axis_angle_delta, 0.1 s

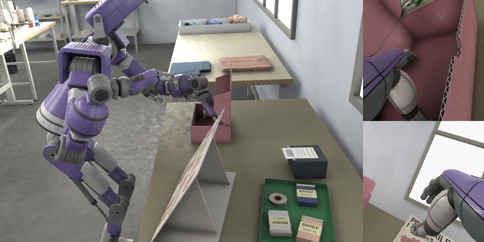R 389 -381 1151, 62 39 -68, 70 12 71, 52, tips 15 13 125, 21 80 125, 4 80 126, -13 81 122. L 546 49 797, 3 -1 -100, -59 81 -3, 96, tips 15 37 105, 21 -130 107, 4 -130 108, -13 -131 104. Base. Camera 511 -1512 1579, -6 90 -43, 100 4 -5

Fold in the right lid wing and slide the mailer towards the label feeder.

right position: 0.1 0.0 0.0; gripper: 5.2; thumb: 0.0 0.0 0.0; middle: 0.0 0.0 0.0
left position: -0.2 0.1 -1.0; rotation: 0.54 0.84 -0.04 1.6; thumb: -0.1 -0.7 0.6; index: 0.0 0.0 0.0; middle: 0.0 1.0 0.7; ring: 0.0 0.0 0.0
base: 0.0 0.0 0.0
